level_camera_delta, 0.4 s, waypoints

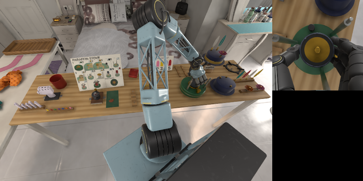R 526 730 691, 46 88 14, 31 -1 -95, 82, tips 0 -56 176, 30 42 178, 0 50 178, -30 42 178. Base. Camera 870, 0 79 61, 100 0 0

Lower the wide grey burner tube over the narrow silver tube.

R500500499499499500508t500494500i500507500m500505500r500507500 B500500499
